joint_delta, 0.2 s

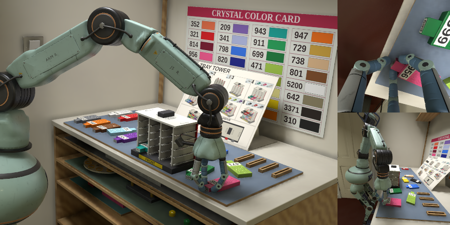R joints 55 46 75 8 54 -55, 336 -500 25, 0 -1 -100, 100 -6 0, 22, tips 0 -16 147, 18 9 147, -18 9 148. Torso joints 272. Base. Camera -471 -1240 527, 64 73 -26, 76 -65 5

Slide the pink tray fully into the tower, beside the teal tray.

R499501498500501501491t500503498i492497496m508496496
